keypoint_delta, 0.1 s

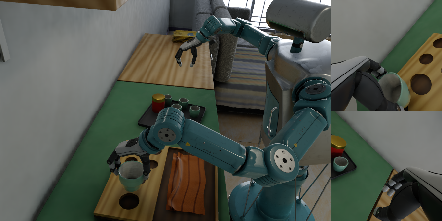R 133 508 1280, 0 100 0, -100 0 10, 39, tips 15 20 125, 21 74 125, 4 74 125. L -65 556 563, 0 100 0, 96 0 -28, 66, tips 15 -3 125, 22 -84 125, 4 -84 125. Base. Camera 659, 3 52 85, 100 -6 0

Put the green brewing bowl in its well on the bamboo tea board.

R500500500495500500504500499t500500500i500499500m500500500 L496515474487499503515499494t502475499i499516498m500508499 B500500500
